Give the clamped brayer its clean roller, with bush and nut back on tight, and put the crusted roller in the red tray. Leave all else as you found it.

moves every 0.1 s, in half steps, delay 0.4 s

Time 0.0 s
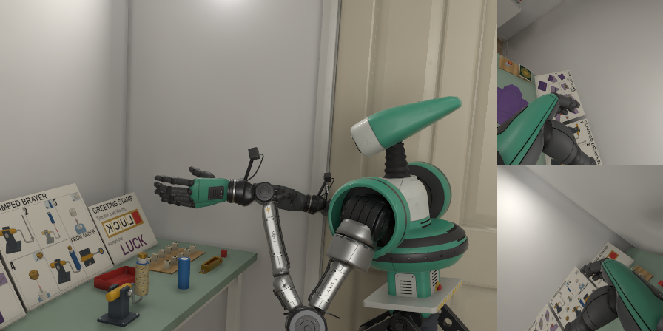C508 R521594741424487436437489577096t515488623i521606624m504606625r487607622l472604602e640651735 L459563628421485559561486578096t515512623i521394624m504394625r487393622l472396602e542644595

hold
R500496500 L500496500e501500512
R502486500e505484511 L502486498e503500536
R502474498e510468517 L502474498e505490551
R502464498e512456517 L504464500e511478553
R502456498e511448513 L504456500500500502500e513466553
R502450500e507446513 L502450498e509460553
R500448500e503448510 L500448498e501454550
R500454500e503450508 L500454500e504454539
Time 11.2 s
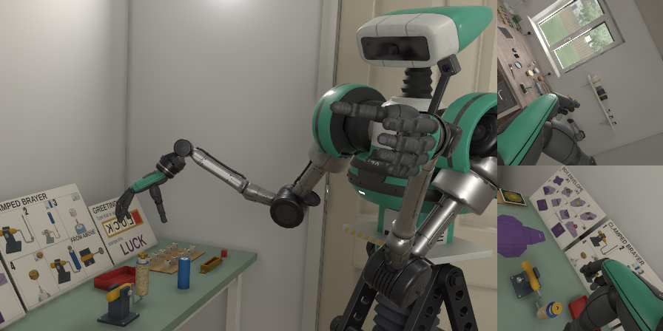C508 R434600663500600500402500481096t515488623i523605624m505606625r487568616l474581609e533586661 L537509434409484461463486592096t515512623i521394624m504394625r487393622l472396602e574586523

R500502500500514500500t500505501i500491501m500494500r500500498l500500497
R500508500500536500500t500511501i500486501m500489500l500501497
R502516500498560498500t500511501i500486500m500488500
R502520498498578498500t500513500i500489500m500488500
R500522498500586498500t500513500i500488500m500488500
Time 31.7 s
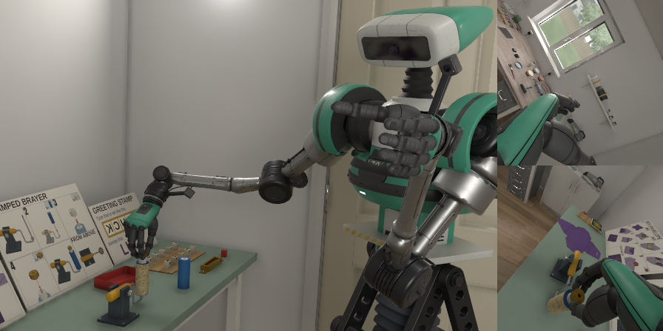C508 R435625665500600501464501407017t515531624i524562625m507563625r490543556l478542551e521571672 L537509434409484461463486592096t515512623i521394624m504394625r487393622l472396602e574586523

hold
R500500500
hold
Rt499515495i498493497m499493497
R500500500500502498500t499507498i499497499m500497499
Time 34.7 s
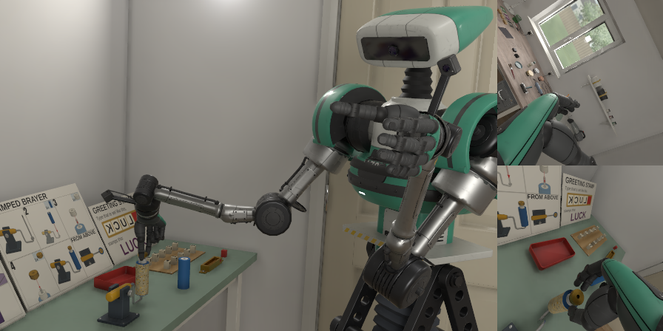C508 R435625666499600499512501599033t515523624i524571625m506571625r490540566l479539559e518585634 L537509434409484461463486592096t515512623i521394624m504394625r487393622l472396602e573586523

hold
hold
hold
hold
R498500500
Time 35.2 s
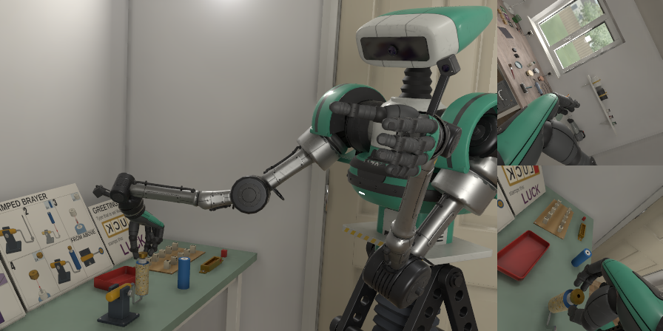C508 R435625665500600500554500584033t515523624i524571625m506571625r490540566l479539559e506574631 L537509434409484461463486592096t515512623i521394624m504394625r487393622l472396602e573586523

hold
R500498500
hold
Ri500499500m500499500
Rt500504500i500495500m500495500
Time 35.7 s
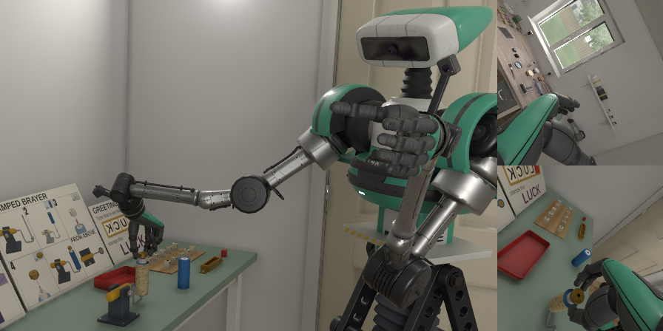C508 R435625665500600500554500584033t515523624i524571625m506571625r490540566l479539559e506573631 L537509434409484461463486592096t515512623i521394624m504394625r487393622l472396602e573586523

Ri500495500
Rt500504500i500494500m500495500
Rt500503500i500494500m500495500
Rt500503500i500494500m500495500
Rt500503501i500499500m500500499
Rt500499500i500498499m500498499
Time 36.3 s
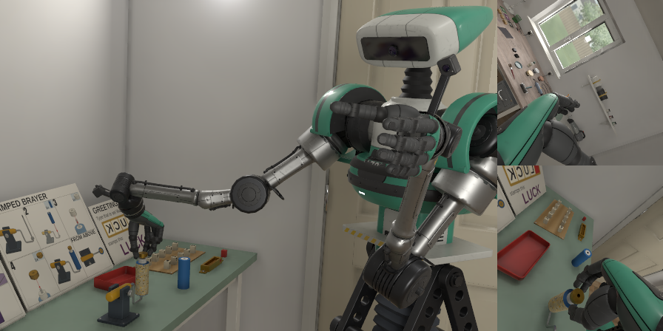C508 R435624665500600500554500584029t515525624i524568626m506568626r490540566l479539559e506573631 L537509434409484461463486592096t515512623i521394624m504394625r487393622l472396602e573586523

Rt500506498i499495498m500495498r500501499
Rt501513496i499491498m500492498r500500497l500500498
Rt501517495i498489497m500490496l501500497
R500500498500472500500t501515495r500500497
R500500498500426500500t501516496r500500497l501501497
R502500498500398502500
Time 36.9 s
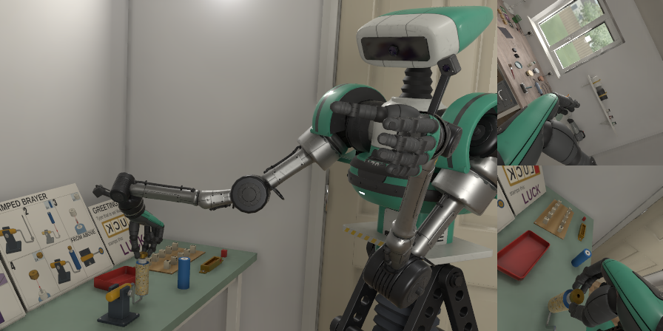C508 R435624665500600500554500584021t515528624i524563626m506564625r490540566l479539559e506573631 L537509434409484461463486592096t515512623i521394624m504394625r487393622l472396602e573586523

R502500498500390502500r500500497l500500498e598570547
R504502498502388502500r499500497l500500498
R504502498502386502500
R504502500500386502500t501515495r500501497l500501498
R504502500500388502500e566504586
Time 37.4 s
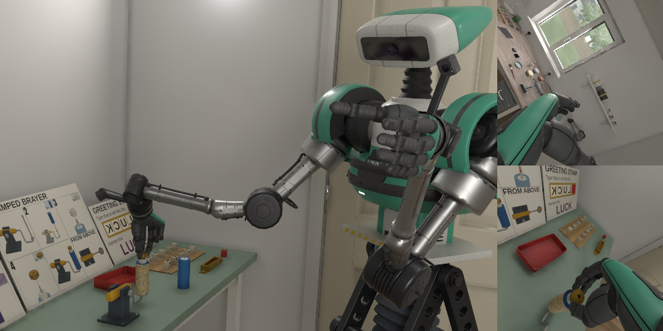C508 R435624665500600500511500599018t515530624i524562626m506563625r491540561l480540555e517584633 L537509434409484461463486592096t515512623i521394624m504394625r487393622l472396602e573586523

R504502502500388502500
R504502502500388504500r499501499l500501499
R504502502500388504500
R504502504500388502500
R503502506500390502500t500514496r500502499l500501499e467450553
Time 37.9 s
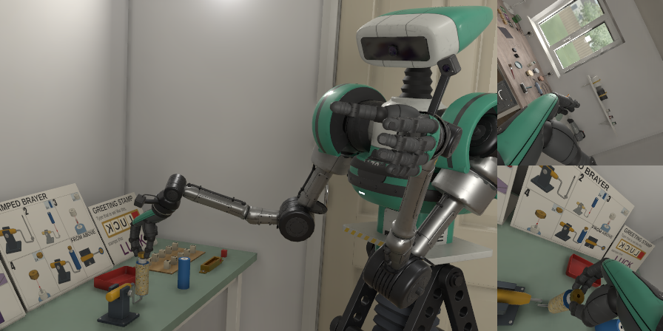C508 R435624664501600500419500558018t516530624i524562626m506563625r490541558l479540552e539592652 L537509434409484461463486592096t515512623i521394624m504394625r487393622l472396602e573586523

R502504504500390502500
R500504504500388502500
R500504504500386500500
R498502504498400500500
R496502504498422500500
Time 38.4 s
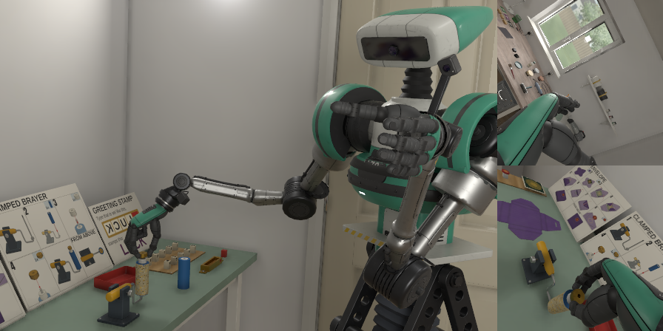C508 R435625664501600501409501458017t516530624i524562626m506563625r490542556l478541551e539582673 L537509434409484461463486592096t515512623i521394624m504394625r487393622l472396602e574586523

R496502502500438502500
R496500502502442502500
R498500504502458500500t497515495
hold
R496500502
